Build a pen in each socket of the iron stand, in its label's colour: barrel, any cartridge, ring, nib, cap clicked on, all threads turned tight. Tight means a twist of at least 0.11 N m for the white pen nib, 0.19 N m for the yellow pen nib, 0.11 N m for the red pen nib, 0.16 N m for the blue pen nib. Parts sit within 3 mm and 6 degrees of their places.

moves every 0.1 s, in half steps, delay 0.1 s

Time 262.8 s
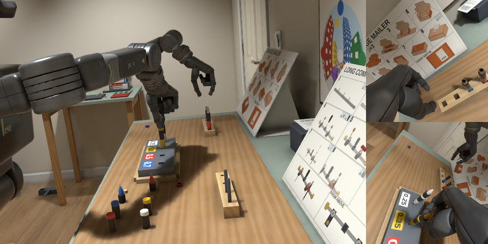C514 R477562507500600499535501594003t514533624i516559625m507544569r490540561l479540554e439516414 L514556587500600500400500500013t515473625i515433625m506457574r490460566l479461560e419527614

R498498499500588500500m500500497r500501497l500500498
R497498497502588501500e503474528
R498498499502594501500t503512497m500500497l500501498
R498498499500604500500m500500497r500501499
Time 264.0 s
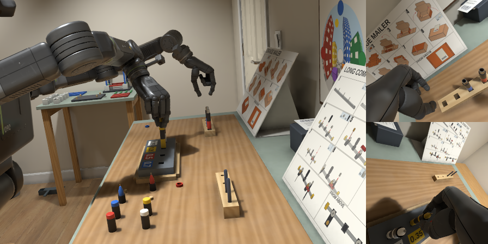C514 R478561508500600501557500418003t515534624i516560626m507545563r490542556l478542551e441503451 L515556587500600500400500500013t515473625i515433625m506457574r490460566l479461560e419527614

hold
hold
Rt504507498i501493497r500501499
Rt502504499i500495499r500501500
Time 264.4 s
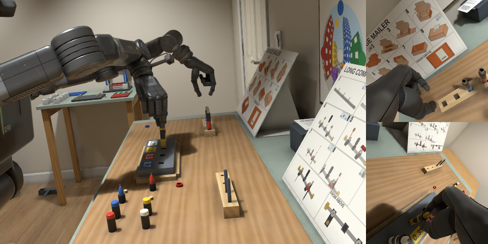C514 R477561507500600500543500409003t515534624i516559626m507545563r490542556l478542551e440505456 L515556587500600500400500500013t515473625i515433625m506457574r490460566l479461560e419527614

R497498500501500498500t501502500i500498500
R497498500503496493500t499500500i500500501r500499500
R494498498510488485500t499499500i500501500
R494498495514478476500t500498499i500501499
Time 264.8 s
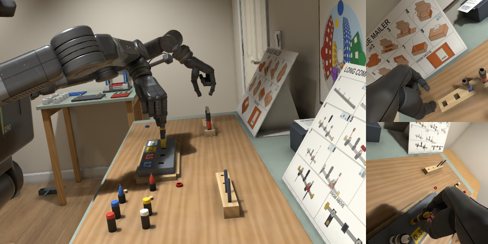C514 R477561508503600502544500410005t515533624i515561626m507545563r490542556l478542551e441505456 L515556587500600500400500500013t515473625i515433625m506457574r490460566l479461560e419527614

R492500491523468462500t500497500i500502499e498478429
R490500490534458451500t500496500i500503499
R491502485547450445500i500503500
R491504485555446444500m500499503r500499502l500499502
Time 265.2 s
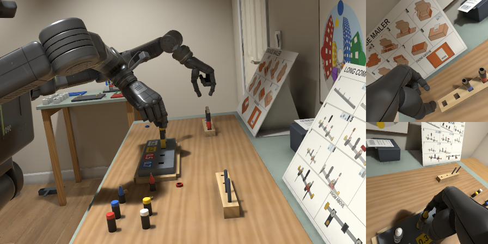C514 R477562507528593525565500424009t515530624i516564625m507545563r490542556l478542551e440502441 L514557587499600500400499500013t515473625i515433625m506457574r490460566l479461560e419528614

R493508484561444449500m500498504r500499504l501498503
R494508488565446457500m500499507l501498506
R498508490566448466500m500500506r500499506e460642355
R500510490565450470500l500500503e443662370
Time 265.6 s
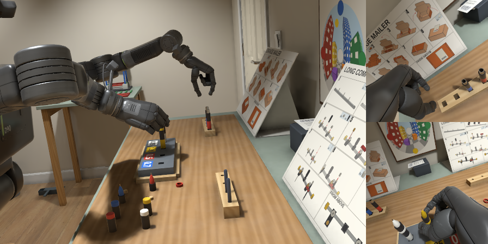C514 R477562507536560572589502455010t515529624i515565626m507543569r490541560l479539556e438512412 L515556587500600500400500500013t515473625i515433625m506457574r490460566l479461560e419527614

R504510488560456476500m499499503r500500504l500500502e433656398
R503508490552462483500m499500502r500500502l500500502e435640435
R503510493536474490500m500500502r500500502e449608464
R503506493517488495500t500499500m500501502
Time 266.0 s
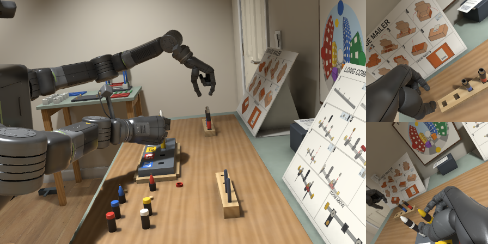C514 R476562506516522596599501484010t515529624i516565626m506543573r490540565l478539559e426542391 L514556587500600500400500500013t515473625i515433625m506457574r490460566l479461560e419528614

R503500497
hold
hold
hold
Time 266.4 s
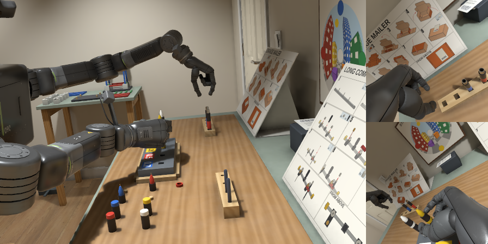C514 R477563506513518597599500487011t515528624i516565626m506544574r490540566l478539559e423549389 L515556587500600500400500500013t515473625i515433625m506457574r490460566l479461560e419527614

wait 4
R500498497501500498500
R498498496
Re496510499
hold
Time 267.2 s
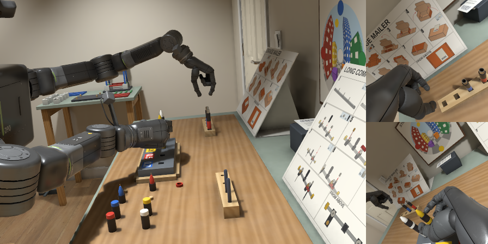C514 R477563506513518598599500486012t515528624i516565626m506544574r490540566l478539559e422550389 L515556587500600500400500500013t515473625i515433625m506457574r490460566l479461560e419527614

hold
hold
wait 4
Rt500504500i500495500
hold
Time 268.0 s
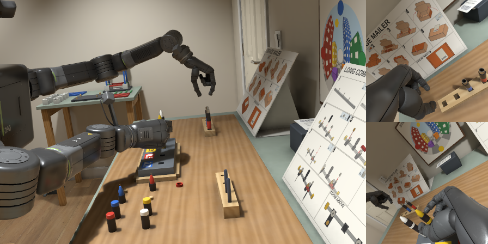C514 R477563506513517598599500486011t515528624i516565626m506544574r490540566l478539559e422551389 L515556587500600500400500500013t515473625i515433625m506457574r490460566l479461560e419527614

Rt500504500i500494500
Rt500504500i500494500
Rt500501500i500498500
Rt502515495i503484494m500500499r500500499l501500499
